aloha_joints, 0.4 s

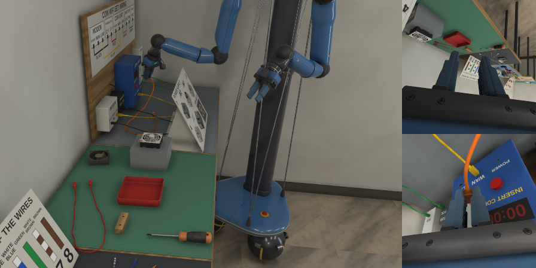R joints 50 0 107 -18 -91 38, 290 -574 192, -7 -39 -92, 100 -4 -6, 13. L joints -15 -22 138 0 -71 0, 426 121 298, 68 -18 -71, 26 96 0, 34. Torso joints 838. Base. Camera 1679 657 805, -76 -47 -46, -55 83 6
[-0.268, -0.382, 2.404, -0.004, -1.241, 0.001, 0.36, 0.877, 0.001, 1.866, -0.308, -1.589, 0.668, 0.14, 0.838, 0.000, 0.000, 0.000]

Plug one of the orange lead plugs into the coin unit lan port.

[-0.269, -0.382, 2.404, -0.004, -1.241, 0.002, 0.36, 1.106, -0.050, 1.850, -0.103, -1.398, 0.185, 0.00, 0.838, 0.000, 0.000, 0.000]
